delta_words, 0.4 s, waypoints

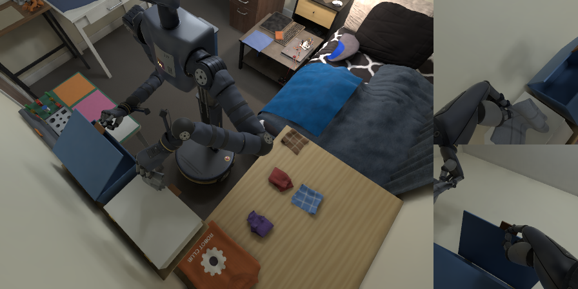R -510 874 491, -34 22 -91, -8 -98 -20, 0, tips 32 78 95, 29 111 121, 5 40 64, -10 37 59, -22 37 54. L -272 759 281, -30 94 -18, 80 35 48, 0, tips 16 -38 125, 22 -52 126, 2 -52 126, -13 -47 121, -28 -49 109. Base. Camera 1310, -3 90 44, 100 3 0

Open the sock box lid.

R left 4 up 9 near 4 tipaway 1t500500500i500501500m500500500r500500500l500500500 L right 0t504462481i496521490m503510494r500500500l500500500 B500500500
